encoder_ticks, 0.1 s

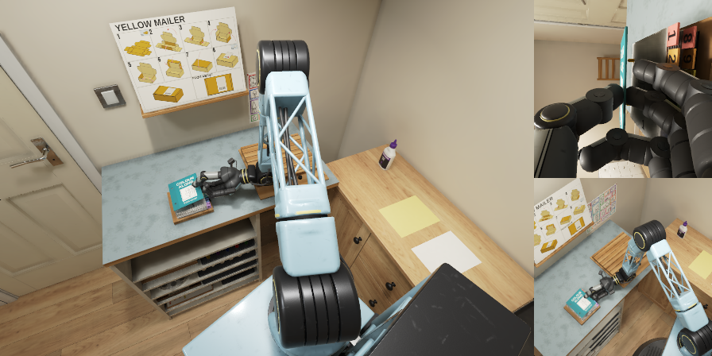R joints 33 60 3 115 92 75 3, 682 -49 101, 56 80 -21, -8 -20 -98, 0, tips 0 -10 174, 30 19 178, 0 10 175, -30 -25 119. Torso joints 618. Camera 0 155 906, 51 -41 -76, -63 -78 0
2424,2728,2085,3352,3093,2900,2083,0,0,-10,174,30,19,178,0,10,175,-30,-25,119,618

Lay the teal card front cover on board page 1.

2413,2718,2078,3359,3100,2876,2077,0,0,5,167,30,18,178,0,-10,166,-30,-25,119,618
